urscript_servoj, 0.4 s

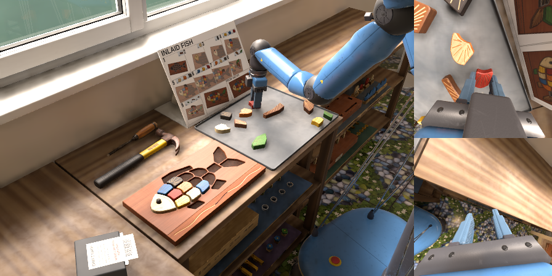R joints 12 -3 140 0 -108 120, 442 -292 200, 47 -10 -88, 64 -65 42, 42. L joints -5 26 72 0 -98 70, 589 169 28, 0 0 -100, 90 -43 0, 33. Torso joints 609. Base. Camera -441 1143 876, 66 -47 -59, -58 -82 1
servoj([0.2120, -0.0510, 2.4419, 0.0053, -1.8855, 2.0960]) # right
rq_move(142) # right
servoj([-0.0900, 0.4538, 1.2611, 0.0017, -1.7174, 1.2175]) # left
rq_move(165) # left
set_torso([0.609])
set_base([0.000, 0.000, 0.0000])

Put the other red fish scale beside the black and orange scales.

servoj([0.2100, -0.0511, 2.4430, 0.0038, -1.8862, 2.0971]) # right
servoj([-0.0132, 0.4085, 1.4708, 0.0020, -1.8769, 1.1906]) # left
rq_move(181) # left
set_base([0.000, 0.000, -0.0001])
